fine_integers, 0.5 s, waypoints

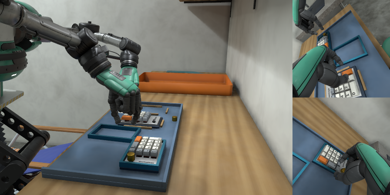R 471 -196 115, -1 0 -100, 97 -26 0, 15, tips 15 26 125, 15 68 126, 7 44 74, -10 40 66, -21 40 59. L 457 26 83, 1 1 -100, 11 99 1, 15, tips 15 -26 125, 15 -68 125, 7 -44 74, -10 -40 66, -22 -39 60. Base. Camera 498 -825 347, 4 96 -27, 100 -5 -1
47148,-19649,11538,-24882,-19150,81,1498,1495,2601,12485,1489,6843,12553,661,4355,7379,-1000,4029,6589,-2131,3955,5905,45693,2584,8305,1756,31291,97,1507,1503,-2564,12450,1489,-6787,12505,661,-4356,7393,-1011,-3992,6594,-2152,-3929,5986,0,0,0

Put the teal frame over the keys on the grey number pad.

47190,-19696,11471,-24914,-19153,57,1479,1484,2607,12486,1475,6797,12545,654,4428,7307,-1001,4028,6599,-2105,3958,5910,42576,-5410,5929,4778,31014,-38,1495,1485,-2568,12448,1469,-6789,12500,654,-4365,7357,-1015,-3983,6585,-2115,-3891,5948,-2,-4,-1
